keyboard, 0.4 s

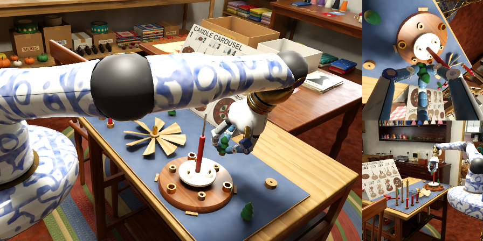R 146 448 635, -30 91 27, -69 -40 60, 17, tips 0 -16 146, 14 8 146, -15 8 145. Base. Camera 606, 4 52 85, 100 -9 0

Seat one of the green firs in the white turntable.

> a21 f37 s4 q3 x15
